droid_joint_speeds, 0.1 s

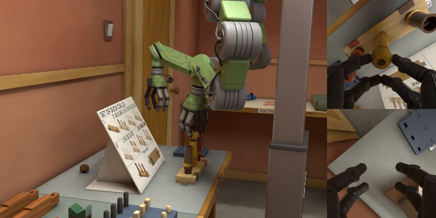R joints 15 -15 74 49 128 138 -37, 490 -306 1019, 0 0 -100, -87 50 0, 46, tips 18 -31 147, 18 31 147, -18 31 146, -18 -31 147. L joints -61 -48 63 93 132 123 77, 244 -47 979, 16 -9 -98, 50 87 0, 28, tips 18 22 146, 18 -22 146, -18 -6 141, -18 6 141. Torso joints 843. Base. Camera -178 1417 1301, 34 -93 -15, -94 -35 3

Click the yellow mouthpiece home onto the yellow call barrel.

[0.00, 0.00, 0.00, 0.00, 0.00, 0.00, 0.00, 0.63, 0.000, 0.000, 0.000, 0.000, 0.000, 0.000, 0.000, 0.000, 0.000, 0.000, 0.000, 0.000, 0.02, 0.07, 0.01, -0.12, -0.03, 0.03, -0.05, 0.90, 0.000, 0.000, 0.000, 0.000, 0.000, 0.000, 0.000, 0.000, 0.000, 0.000, 0.000, 0.000, 0.000, 0.000, 0.000, 0.00]
